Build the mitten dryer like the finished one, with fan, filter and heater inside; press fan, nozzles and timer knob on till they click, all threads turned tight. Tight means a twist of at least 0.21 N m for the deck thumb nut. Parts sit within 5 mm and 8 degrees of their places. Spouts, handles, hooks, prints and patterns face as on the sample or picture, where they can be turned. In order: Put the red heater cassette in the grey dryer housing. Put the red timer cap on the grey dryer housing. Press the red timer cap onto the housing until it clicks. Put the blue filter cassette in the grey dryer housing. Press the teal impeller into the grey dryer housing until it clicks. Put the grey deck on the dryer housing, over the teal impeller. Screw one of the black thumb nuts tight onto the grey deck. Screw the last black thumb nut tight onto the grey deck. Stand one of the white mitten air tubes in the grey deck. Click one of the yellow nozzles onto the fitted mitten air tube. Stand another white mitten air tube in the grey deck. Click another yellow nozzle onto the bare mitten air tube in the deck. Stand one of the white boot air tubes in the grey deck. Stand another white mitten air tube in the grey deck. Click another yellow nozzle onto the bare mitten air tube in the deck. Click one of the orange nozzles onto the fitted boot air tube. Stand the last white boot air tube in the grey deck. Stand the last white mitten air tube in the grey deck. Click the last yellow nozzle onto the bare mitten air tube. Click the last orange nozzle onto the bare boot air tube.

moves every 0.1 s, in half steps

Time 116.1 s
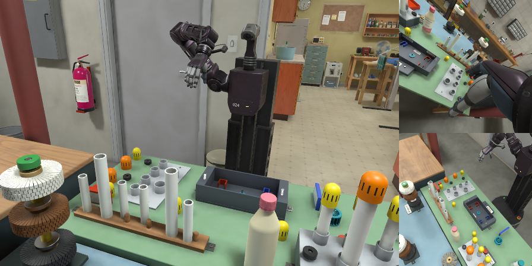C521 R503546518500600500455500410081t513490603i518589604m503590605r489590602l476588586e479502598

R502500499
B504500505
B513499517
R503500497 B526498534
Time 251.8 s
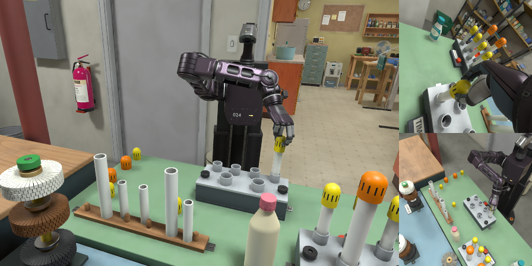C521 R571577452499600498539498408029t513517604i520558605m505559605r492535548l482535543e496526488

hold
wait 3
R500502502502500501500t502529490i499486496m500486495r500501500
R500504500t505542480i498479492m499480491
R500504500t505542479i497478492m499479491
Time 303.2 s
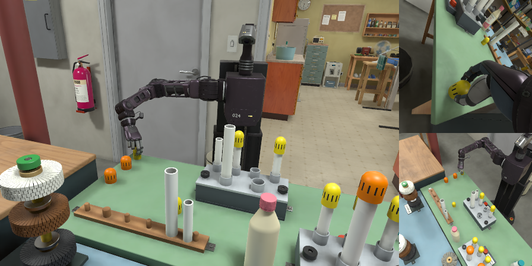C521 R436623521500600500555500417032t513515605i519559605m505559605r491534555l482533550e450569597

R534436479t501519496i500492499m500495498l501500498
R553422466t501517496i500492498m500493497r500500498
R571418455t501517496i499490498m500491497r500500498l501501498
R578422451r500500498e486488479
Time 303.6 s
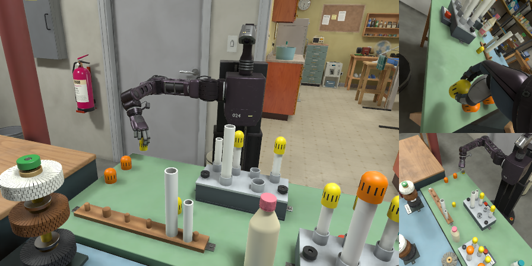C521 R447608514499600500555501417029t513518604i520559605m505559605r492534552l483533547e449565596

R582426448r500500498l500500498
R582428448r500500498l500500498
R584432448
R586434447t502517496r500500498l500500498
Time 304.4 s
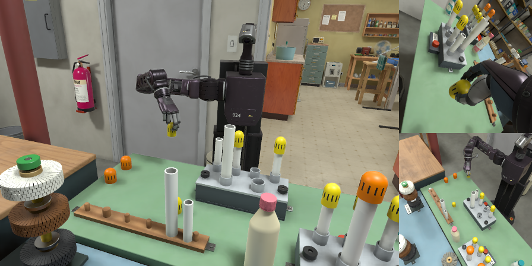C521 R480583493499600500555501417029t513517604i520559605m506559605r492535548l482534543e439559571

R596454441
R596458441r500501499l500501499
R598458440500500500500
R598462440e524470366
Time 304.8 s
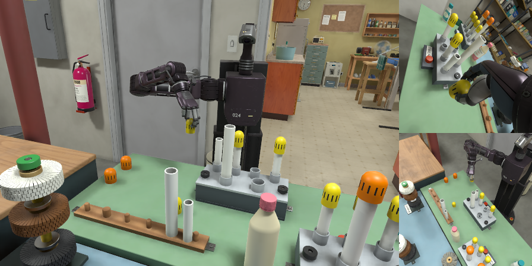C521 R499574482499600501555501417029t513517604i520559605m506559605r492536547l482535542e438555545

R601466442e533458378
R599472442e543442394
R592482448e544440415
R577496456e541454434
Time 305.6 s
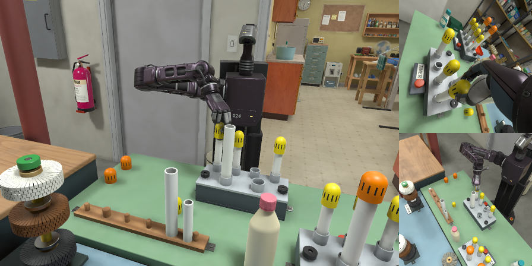C521 R522573467499600500555501417029t513517604i520559605m506559605r492536547l482535542e450543516

hold
hold
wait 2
R503500503
R503500505
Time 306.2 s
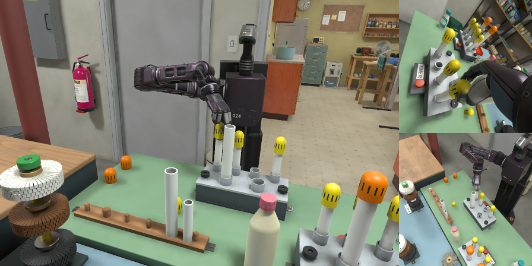C521 R522573467500600500555501417029t513517604i520559605m506559605r492536547l482535542e450543516

hold
hold
hold
R500502500
R498506500501500498500t503517496
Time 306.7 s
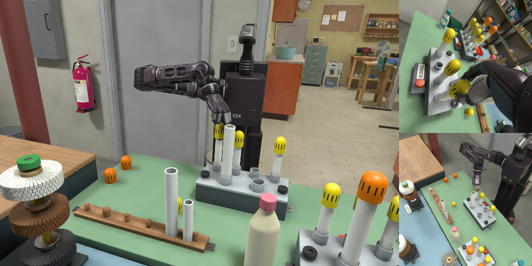C521 R522574468500600500555501417029t513517604i520559605m506559605r492536547l482535542e450543516

R498510500503500495500
R500510502
R502510501
R502512501
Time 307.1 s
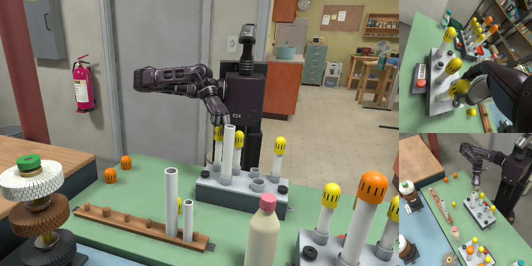C521 R522576468502600502555500417029t514517604i520559605m505559605r492536547l482535542e449544517

R502512501
R502512501
R502516501
R502518500
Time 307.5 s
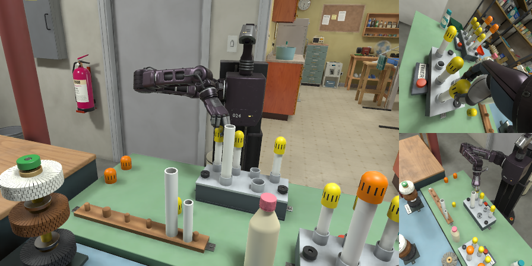C521 R522577468502600501555500417029t514517604i520559605m505558605r492536547l482535542e449545517

hold
R502500500500500500500
Rt500517496m500493498
hold
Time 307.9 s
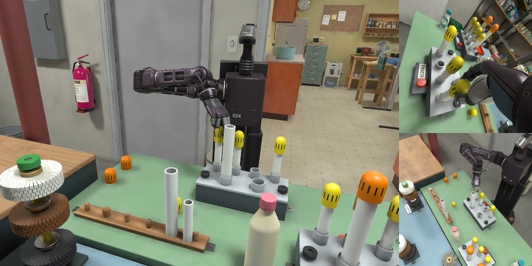C521 R522577468502600501555500417028t514518604i520558605m505558605r492536547l481535543e449546517

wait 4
Rt501530490i498484495m499487495l500500501
R502504500t504542480i497477491m499480491
Rt504543479i497476491
Ri497476491m499479491
R502506500
R502510500
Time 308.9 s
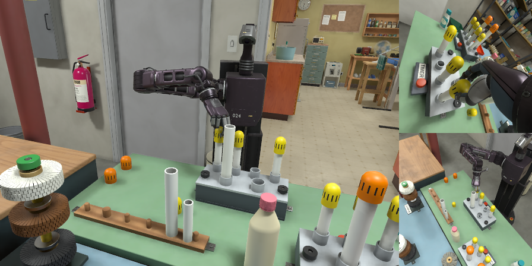C521 R522577468502600501555499417027t514518604i523557605m505558605r492536547l481535543e449546517

R502514500
R502518500
R502522500
R502526500
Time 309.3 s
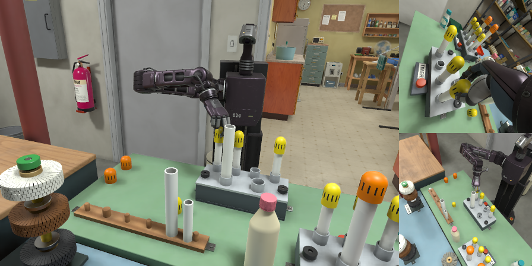C521 R522578468502600500555499417027t513519604i523557605m504558605r492536547l481535543e449546517

R500530500t505543478i494479492m500479490
R500534498
R501532498
R501534498
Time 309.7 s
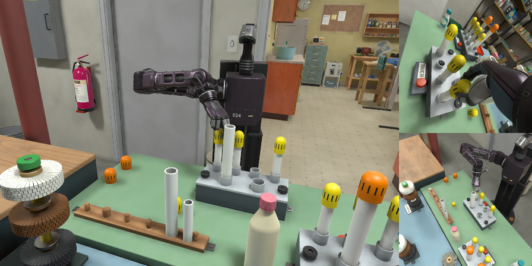C521 R522579468503600499555498417027t512519604i520558605m506559605r492536547l481535543e449547517

R501536498
R500502494502500500500
R501502496502500501500
hold
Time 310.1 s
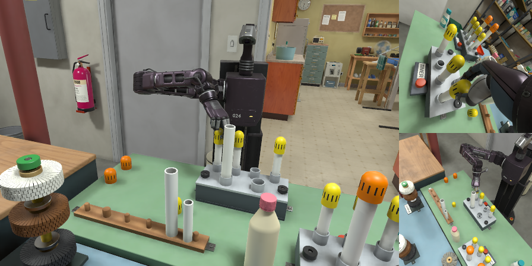C521 R522579467502600500555499417027t512518604i520558605m506558605r492536547l481535543e449547517

hold
hold
hold
R500502500502500501500t504536485i497482494m498482493
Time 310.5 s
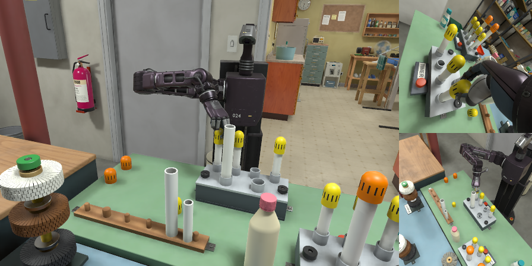C521 R522579468502600500555499417027t512518604i520558605m506558605r492536547l481535543e449547517

R500500502t501515497i499493499m499493498
Rt500499500i500501500m500501500
R502496501t500497500i500503500m501503500
R500476500t500496500i500505500m501505500
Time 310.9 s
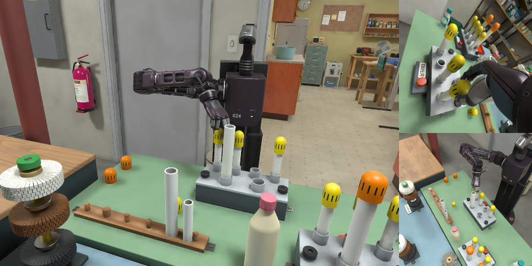C521 R522578468502600501555500417033t512515604i521560605m506561605r492536547l481535543e449547517

R498450500t501486499i500515500m501516500r500499503l500500501
R490424501t501484500i499517500m500518500l501498503
R478412503t500489500i499513500m499512500r500497504l501497504e500454523
R462424505t500496500i499505500m499504500r500499505l501499504e492454541
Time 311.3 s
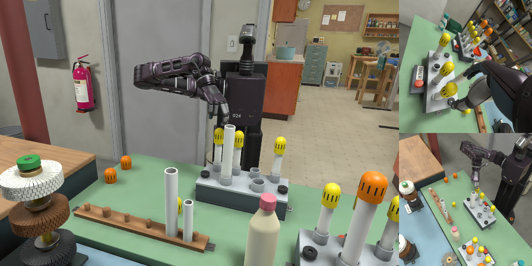C521 R518564468502600501555500417064t513501604i520577606m506577605r492534551l482533546e449541519

R448446507l500500503e483476548
R427474506499500502500l500500502e475508550
R413500506r500500502e469528555
R401526507499500502500l500500501
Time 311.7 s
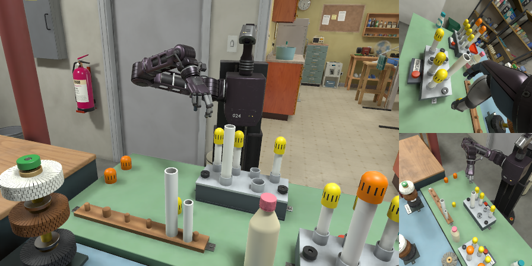C521 R503560469501600501555500417063t513502604i520577606m505577605r492534555l482533549e445540528

R397544508499500502500
R397558508499500504500
R401566507499500504500
R401568507
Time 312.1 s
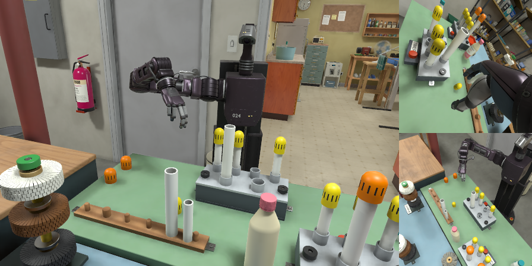C521 R482572470499600500555500417063t513501604i520577606m505577605r492534555l482533550e439551541

R401568507499500502500
R401568507497500505500
R401568507
R403564506
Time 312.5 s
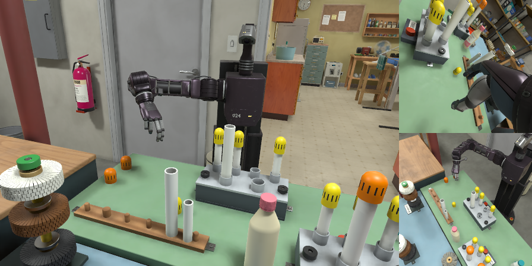C521 R462585471498600498555500417063t513501604i520577606m505577605r492534555l482533550e438557552

R403564508499502502500
R403562506499502504500
R403562506499500504500
R404564506499500504500
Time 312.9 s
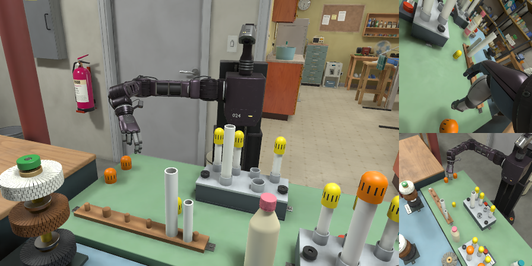C521 R442598473496600498555500417063t513501604i520577606m505577605r492534555l482533550e438560557

R403566506497500505500
R407570507
R413572506
R435564504499500502500
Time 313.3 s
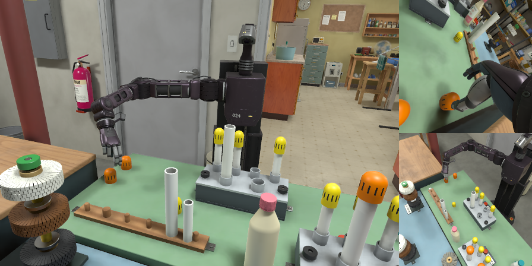C521 R424612474495600497555500416063t513501604i520577606m505577605r492534555l482533550e438561554

R459552502
R482530502
hold
hold
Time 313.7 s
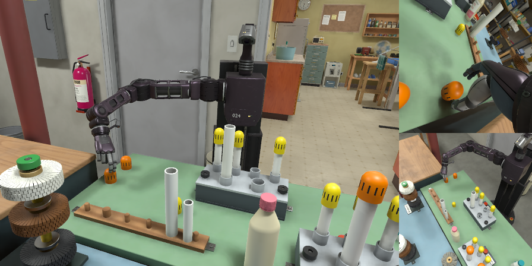C521 R420617474495600496555500417063t513501604i520577606m505577605r492534555l482533550e438561551

R504498499500500502500
hold
hold
R504518499t500506500i500497500m500495500
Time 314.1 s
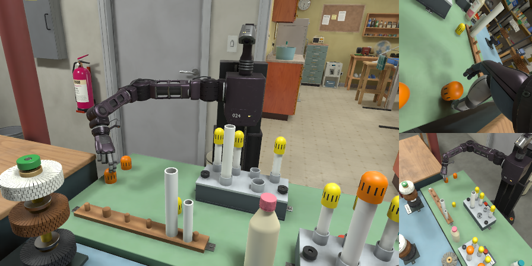C521 R420617474494600496555500417063t513502604i520577606m505577605r492534555l482533550e438561551

R504536499
R504544499m500495500
R504536499t500505500i500497500m500495500
R504520499498500500500t500505500i500497500m500495500
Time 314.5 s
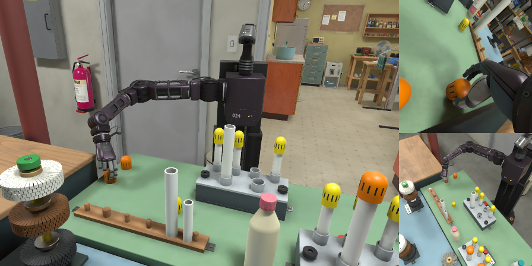C521 R421625473494600496555500417051t513508604i520573606m505570605r492534555l482533550e438563549

R502506501t500505500i500497500m500495500
Rt500505500i500497500m500495500
Rt500504500i500496500m500495500
Rt500504500m500495500
R504496499t500499500i500496500m500500499
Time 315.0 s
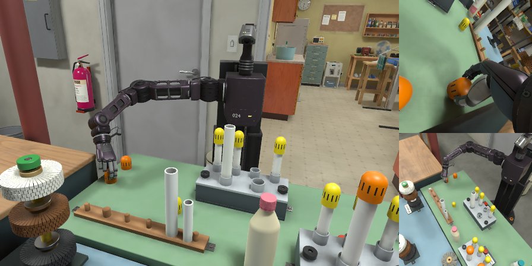C521 R421625474494600496555500417042t513512605i520568606m505565606r492534555l482533550e438563550

R512478497i500495500m500501500
R523456494i500495500
R543430491i500494500
R561414487t500504500i500498500m500498500
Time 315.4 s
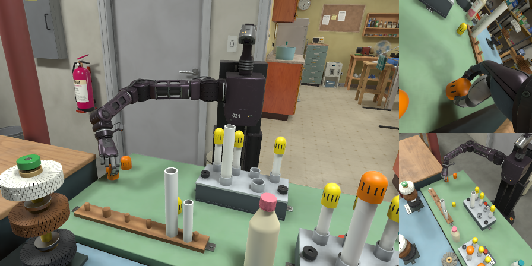C521 R424618473494600496555500417042t513511604i520564606m505566606r492534555l482533550e438562552

R578406480t500511499i500497499m500495499r500500499l501500499
R585410478t501518497i499494498m500492498r500500497l501500498
R593416476t501518497i499492498
R595422476t502517497i499490498m500491498l500500498
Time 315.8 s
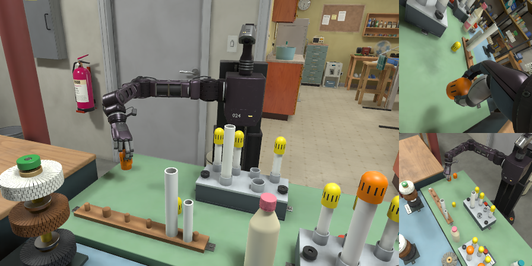C521 R440601469493600496555500416038t513514604i520564605m505564605r492534553l483533548e438560554

R601426475r500500498l500500498
R603428474r500500498
R603432474t501517497r500500498l500500498
R603432474
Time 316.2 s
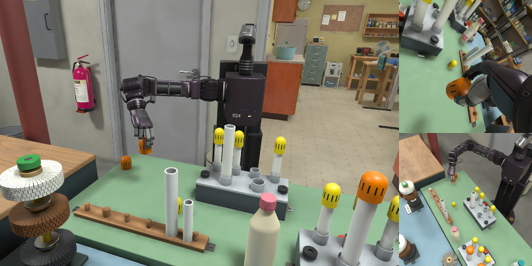C521 R460586463493600496555500417038t513513604i520564605m506564605r492533551l482533546e438557547

R603434476r500500498l500501498e512462448
R605432475t501515498i499492499m500494499r500500498e515450445
R603430474t501513498
R603432476t501512498i499493499m500495498r500501498l500501499
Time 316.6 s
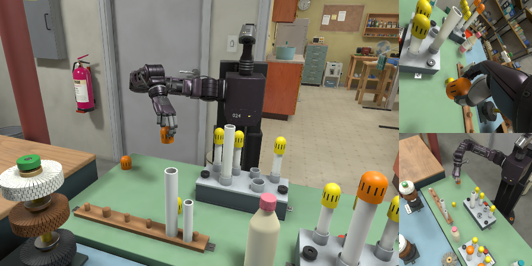C521 R479573459493600496555500416038t513513605i520564605m506564605r492533549l482534544e441549536

R603428474
R601428475l500501499
R601430476e546432439
R603432476m500495499r499501500e555418449
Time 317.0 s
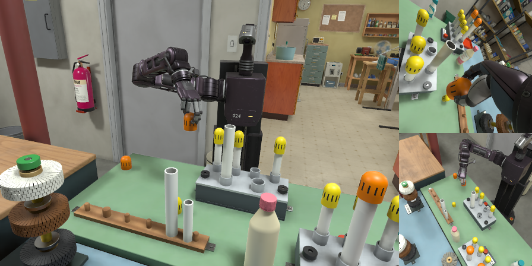C521 R499560453493600496555500416038t513513604i520564605m506564605r492534548l482535543e448538522

R607440475e564418451
R609452474e567436448
R603472476e561456449
R590492479r500501499e553472456
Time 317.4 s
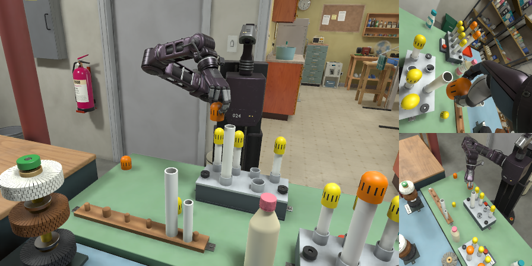C521 R520550448493600496555500416038t513513604i520564605m506564605r491535548l482535543e461524512

R561512487e534490471
R533524492e515502484
R514518499500500498500
hold
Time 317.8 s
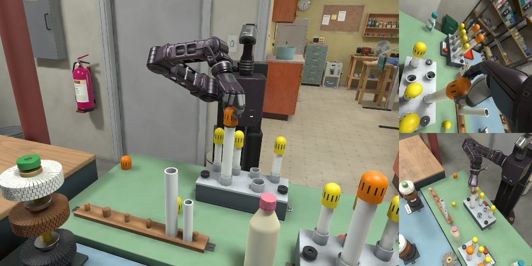C521 R528553446494600496555500416038t513513604i520564605m506564605r491536547l482535543e466523508

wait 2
R502500501
hold
R502504501500500502500
R500508500501500504500
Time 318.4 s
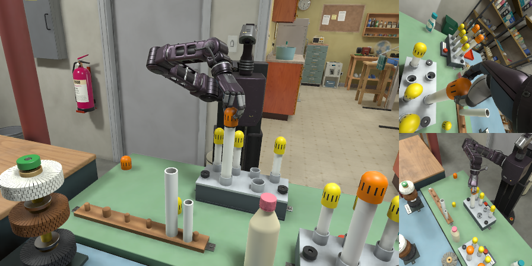C521 R528554446494600496555500416038t513513604i520564605m506564605r491536547l482535543e466524508

R500512500
R500512500
R502510501
R503510503
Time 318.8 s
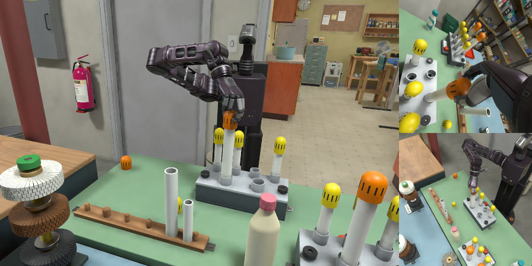C521 R528556446493600496555501416038t513513604i520564605m506564605r491536547l482535543e466524507

R503512503
R502514501
R502516500t502514498i499492499m499494499
R502518500t503517497i499491499m499493499
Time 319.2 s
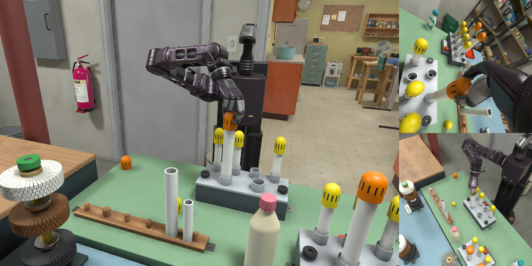C521 R528558446493600496555501416038t512513604i520563605m505564605r491536547l482535543e465525507

Rt503518497
R502500500500500500500m500493499
hold
Ri499490498
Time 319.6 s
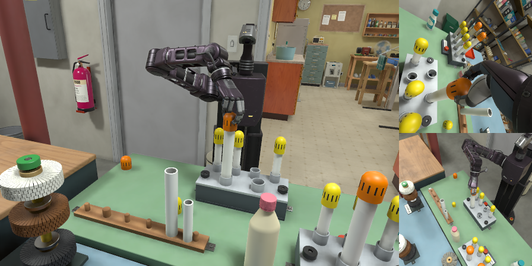C521 R528558446493600496555500417038t513513604i520563605m505563605r491536547l482535543e465525507

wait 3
Rt502519496
Rt504532490i498484496m500486495r500500501l500500501
R502504501t506544481i498477493m500480492
Ri498476493m500479492
R504504501t506544480i497475492r500501499
R504506501500500502500t505544480m499478492l500500499
R504510501
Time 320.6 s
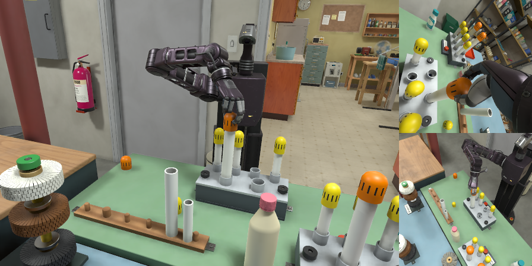C521 R528558446493600496555500416036t513515604i520563605m506563605r491536547l481535543e465525507

R502516501
R502520500
R502524500
R501528498
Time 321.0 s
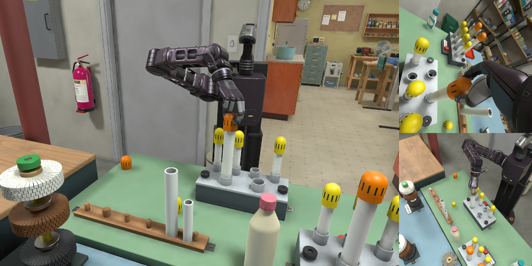C521 R528558447493600495555500417036t512515604i519563605m505563605r492537547l481535543e465526507

R500532498
R499534496
R500532498
R501536498
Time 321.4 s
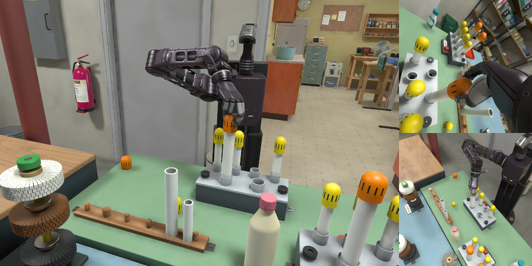C521 R528559447493600494555499417036t512514604i519563605m505563604r492537547l481535543e464526507

hold
hold
R500502494502500501500
hold
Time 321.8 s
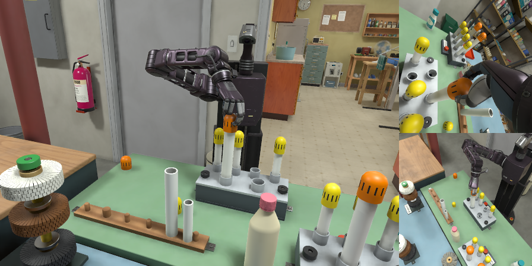C521 R528559447493600494555499416036t512514604i519562605m505563604r492537547l481535543e465526507

hold
R502506500502500500500
hold
hold
